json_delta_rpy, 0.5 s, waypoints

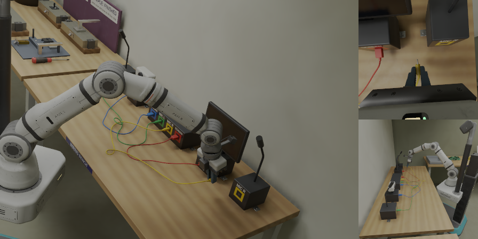R 730 143 79, 22 21 -95, 72 -69 1, 11. Base. Camera 636 -1169 1027, -5 87 -49, 97 17 20

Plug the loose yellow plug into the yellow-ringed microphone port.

{"arm": {"position": {"x": 73.0, "y": -38.2, "z": -23.1}, "rotation": {"roll": 0.4, "pitch": 0.3, "yaw": 0.0}, "grip": 0.00}, "base": {"forward": -0.1, "left": 0.0, "turn_left": 0.0}}
